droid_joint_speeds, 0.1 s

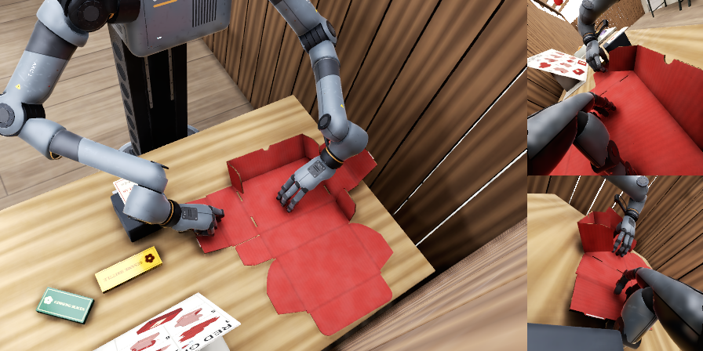R joints 8 51 -29 111 72 -50 -37, 494 -166 10, 8 14 -99, 43 89 16, 29, tips 17 15 108, 27 77 109, 6 44 75, -13 40 67. L joints 28 38 -33 93 78 -71 -56, 538 123 16, 2 -3 -100, -3 100 -3, 96, tips 17 13 121, 29 -106 123, 6 -107 125, -18 -107 121. Torso joints 658. Base. Camera 891 -428 1055, -36 40 -84, 56 81 14

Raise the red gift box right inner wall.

[0.03, 0.04, -0.02, 0.27, -0.18, -0.03, 0.10, 0.69, 0.000, 0.000, 0.000, 0.000, 0.000, 0.000, 0.000, 0.000, 0.000, 0.000, 0.000, 0.000, 0.00, 0.00, 0.00, 0.00, 0.00, 0.00, -0.01, 0.08, 0.000, 0.000, 0.000, 0.000, 0.000, 0.000, 0.000, 0.000, 0.000, 0.000, 0.000, 0.000, 0.000, 0.000, 0.000, 0.00]
